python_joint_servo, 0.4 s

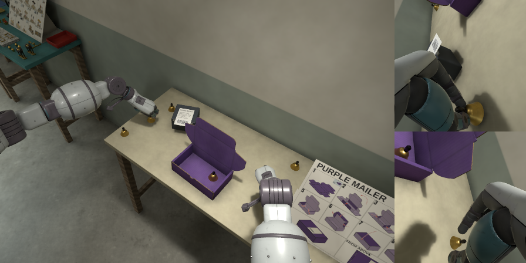R joints 57 44 -40 100 43 -61 -17, 794 -254 928, 32 -27 -91, 68 73 2, 19, tips 21 31 153, 23 86 155, 9 54 92. L joints 59 50 -42 72 87 -51 -79, 826 428 842, 40 14 -91, -34 94 0, 0, tips 21 -41 153, 25 -70 155, 9 -55 84. Torso joints 513. Base. Camera 224 -346 1809, 52 41 -75, 64 -76 3
right.servo_j([0.989, 0.760, -0.695, 1.743, 0.747, -1.064, -0.300])
right.gripper.move(0.019)
right.move_thumb(0.021, 0.031, 0.153)
right.move_index(0.023, 0.086, 0.155)
right.move_middle(0.009, 0.054, 0.092)
left.servo_j([1.029, 0.868, -0.728, 1.262, 1.523, -0.887, -1.375])
left.gripper.move(0.000)
left.move_thumb(0.021, -0.041, 0.153)
left.move_index(0.025, -0.070, 0.155)
left.move_middle(0.009, -0.055, 0.084)
torso.move(0.513)
base.move(0.000, 0.000, 0.000)

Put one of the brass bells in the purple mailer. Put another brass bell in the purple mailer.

right.servo_j([1.122, 0.574, -0.712, 1.432, 0.569, -1.084, -0.201])
right.move_thumb(0.022, 0.031, 0.153)
right.move_index(0.022, 0.086, 0.155)
left.servo_j([1.070, 0.902, -0.740, 1.311, 1.524, -0.922, -1.319])
left.move_thumb(0.023, -0.049, 0.151)
left.move_index(0.026, -0.062, 0.153)
left.move_middle(0.009, -0.055, 0.082)
torso.move(0.514)
